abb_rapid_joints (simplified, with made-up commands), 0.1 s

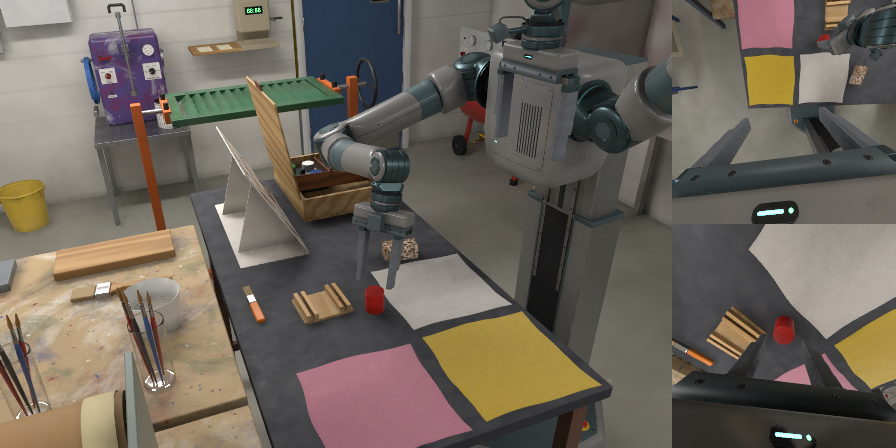R joints 70 13 -78 106 -120 94 56, 565 64 86, 22 13 -97, -53 85 -1, 65. L joints 170 46 -139 127 -41 82 -126, 370 276 440, 0 0 -100, 0 -100 0, 128. Torso joints 751. Base. Camera 1091 976 791, -38 -80 -47, -89 45 -4
T_ROB_R: MoveAbsJ [70.1,12.8,-78.3,106.3,-119.7,94.1,56.1], v10, fine, tool0;
T_ROB_R: g_MoveTo 64.9;
T_ROB_L: MoveAbsJ [170.3,45.8,-138.7,126.5,-40.6,82.1,-126.4], v10, fine, tool0;
T_ROB_L: g_MoveTo 128.0;
Set_torso [751.0];
Set_base [0.0,0.0,0.0];

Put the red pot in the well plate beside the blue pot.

T_ROB_R: MoveAbsJ [67.9,12.9,-80.0,105.0,-122.8,91.5,55.1], v200, fine, tool0;
T_ROB_R: g_MoveTo 63.4;
Set_base [0.0,0.1,0.0];
